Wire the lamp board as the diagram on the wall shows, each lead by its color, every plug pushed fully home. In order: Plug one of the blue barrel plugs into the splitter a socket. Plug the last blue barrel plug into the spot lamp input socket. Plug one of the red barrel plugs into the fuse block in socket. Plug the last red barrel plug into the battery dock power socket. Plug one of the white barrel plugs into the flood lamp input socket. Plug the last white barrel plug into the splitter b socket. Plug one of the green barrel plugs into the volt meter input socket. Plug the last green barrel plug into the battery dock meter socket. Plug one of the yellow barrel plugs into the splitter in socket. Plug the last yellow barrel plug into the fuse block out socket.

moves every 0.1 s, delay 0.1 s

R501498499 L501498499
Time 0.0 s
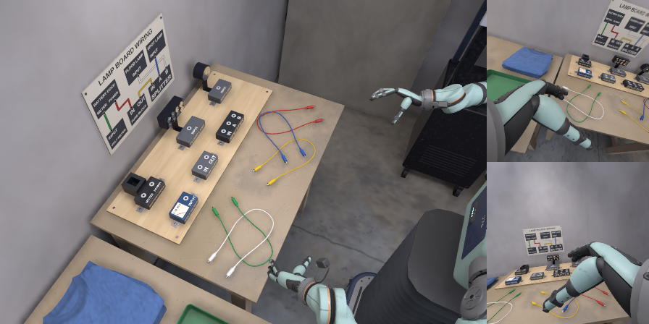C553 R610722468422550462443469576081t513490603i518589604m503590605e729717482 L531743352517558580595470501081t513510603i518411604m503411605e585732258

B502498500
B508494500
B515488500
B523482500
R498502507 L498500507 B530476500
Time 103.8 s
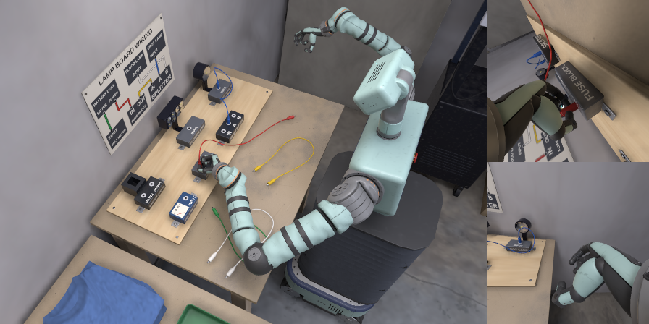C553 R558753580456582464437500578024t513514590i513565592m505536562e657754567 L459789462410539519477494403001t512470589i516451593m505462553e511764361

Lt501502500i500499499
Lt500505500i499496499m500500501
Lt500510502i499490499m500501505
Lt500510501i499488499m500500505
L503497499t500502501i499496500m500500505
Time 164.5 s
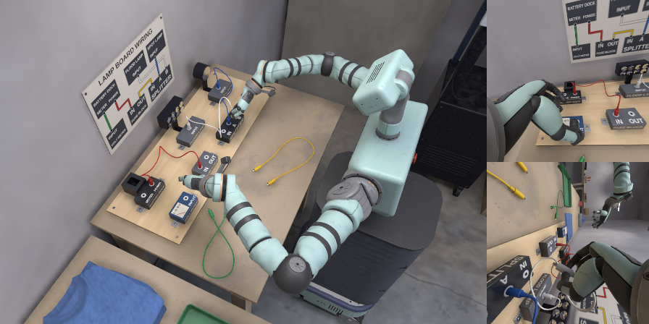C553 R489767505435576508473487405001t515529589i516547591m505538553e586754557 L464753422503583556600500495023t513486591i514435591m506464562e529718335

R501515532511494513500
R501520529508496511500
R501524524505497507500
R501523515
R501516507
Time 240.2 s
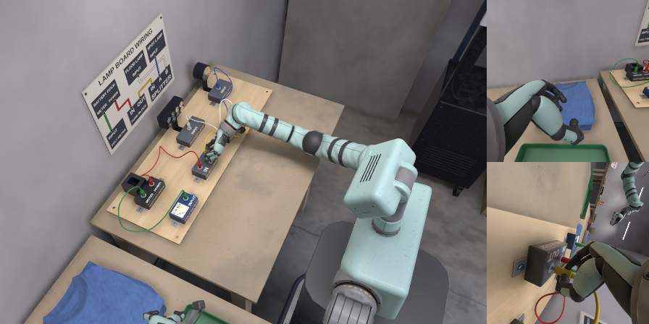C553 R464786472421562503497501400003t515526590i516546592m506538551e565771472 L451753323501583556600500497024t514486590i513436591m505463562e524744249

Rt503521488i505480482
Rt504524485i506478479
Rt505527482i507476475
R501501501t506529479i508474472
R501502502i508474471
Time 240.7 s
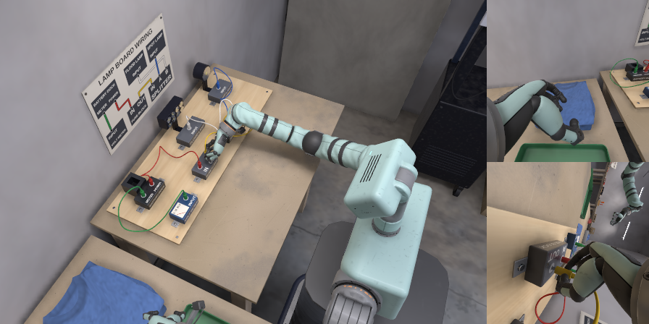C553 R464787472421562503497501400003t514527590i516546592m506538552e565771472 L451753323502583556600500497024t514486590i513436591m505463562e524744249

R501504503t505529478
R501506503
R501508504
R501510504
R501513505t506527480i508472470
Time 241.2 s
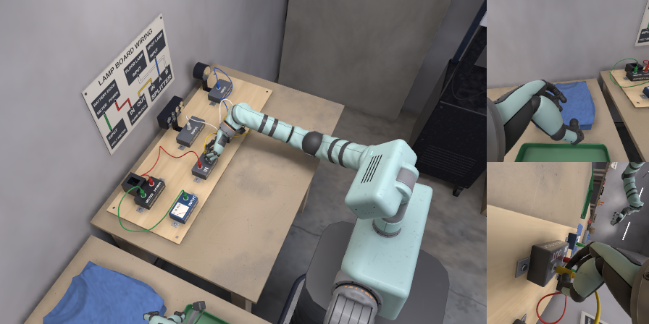C553 R464788472421561503497500400002t513529590i515548592m506538552e564771472 L451753323501583556600500497024t514486590i513436591m505463562e524744249

R501515505t507527478i508472473
hold
R501508504
hold
hold
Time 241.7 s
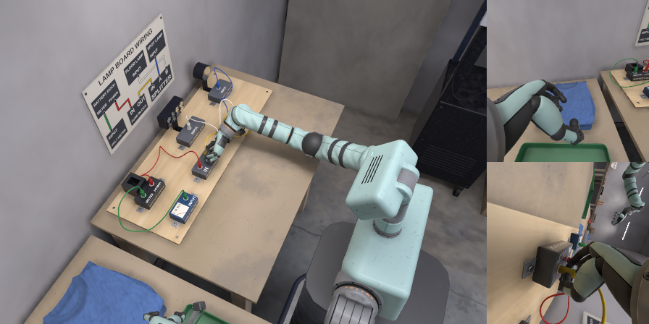C553 R464790473421561502497500400001t512530589i515549592m506538552e564771471 L451753322501583556600500497024t514486590i513436591m505463562e524744249

R501504502
R502500501
R502497501
R502496501
hold
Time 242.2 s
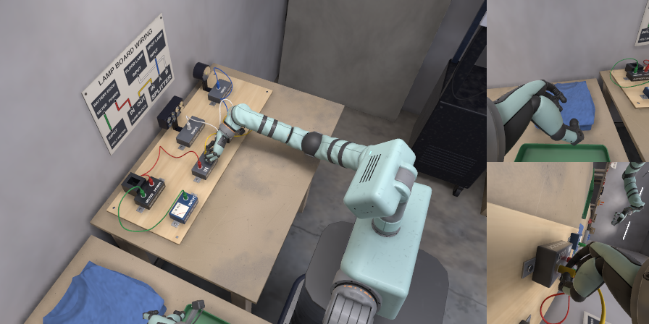C553 R463789473421562503497500400001t514530589i515549592m506538552e564772472 L451753323502583556600500497024t514486590i513436591m505463562e524744249

hold
hold
hold
R502503501t503521485i506476481
R502506502t501508496i502490495
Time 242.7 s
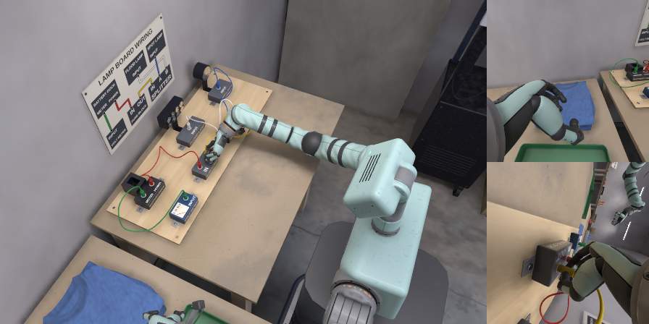C553 R463789473421561503497501400001t515530589i515549592m506538552e564772472 L451753323502583556600500497024t514486590i513436591m505463562e524744249

R502504503t500499500i500500501
R501500503t501498500i500501500
Rt501498500i500501499
Rt501497500i500501499
Rt500495501i499504499m500499502
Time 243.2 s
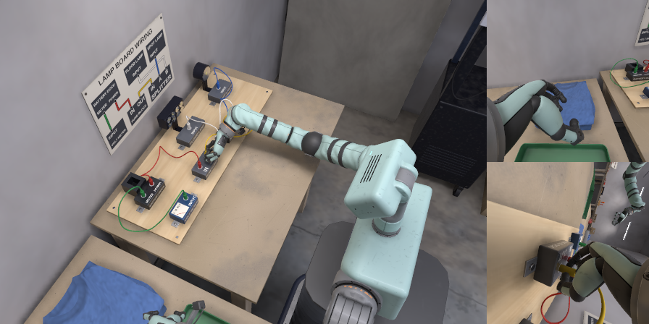C553 R463790473421562503497501400004t515529589i515552593m506538552e564771471 L451753323502583556600500497024t514486590i513436591m505463562e524744249

Rt499490502i499510498m500499504
Rt499490501i499511498m500499508
R503497500t500498501i500502500
R511491499t500496500i500502500
R521482499t498492500i499506500m499500506
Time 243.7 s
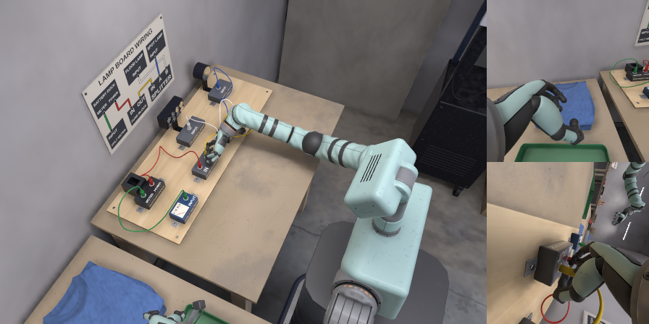C553 R464789474421562503497501400018t514519591i514561591m506537560e565772472 L451753323501583556600500497024t514486590i513436591m505463562e524744249

R532473497t499486505i499513505m500500503
R539466495t499488506i499512507m500500501
R542463492
R542463489t500496503
R541464486
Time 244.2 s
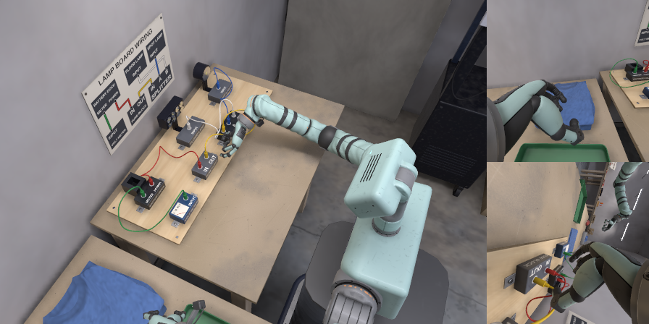C553 R483773471421561504496501400039t513505596i513575598m505537563e579774481 L451753323502583556600500497024t514486590i513436591m505463562e524744249

R539464485
R534469485e519492511
R530474486
R523481489
R517486492
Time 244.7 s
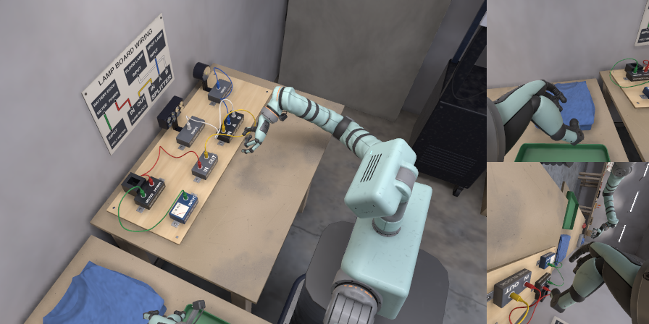C553 R501757463421561504496501400040t513503598i513575598m505537563e593770488 L451753323502583556600500497024t514486590i513436591m505463562e524744249

R510493495
hold
R501498500
hold
hold
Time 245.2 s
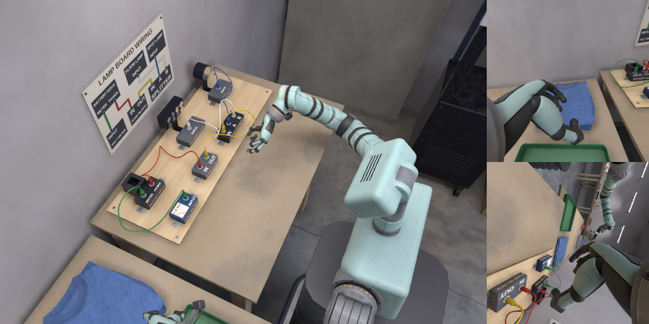C553 R504755461421562503497501400040t513503598i513575598m505537563e595768490 L451753323502583556600500497024t514486590i513436591m505463562e524744249

hold
hold
hold
hold
hold
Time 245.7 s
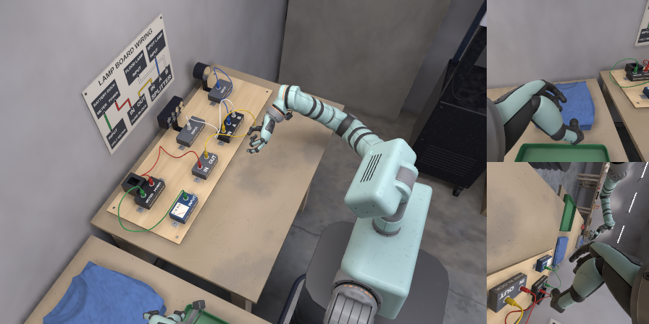C553 R504755461421562503497500400040t513503598i513575598m505537563e595768490 L451753323501583556600500497024t514486590i513436591m505463562e524744249

hold
hold
hold
hold
hold
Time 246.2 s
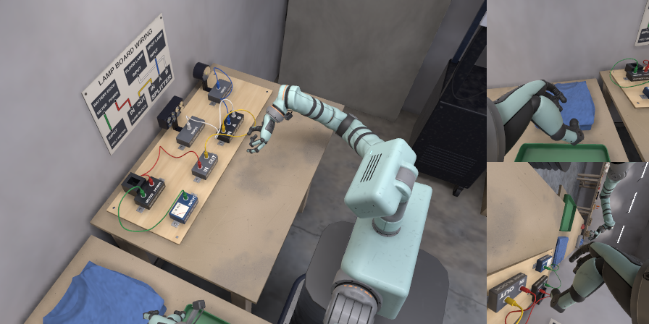C553 R504755461421562503497500400040t513503598i513575598m505537563e595768490 L451753323501583556600500497024t514486590i513436591m505463562e524744249

done
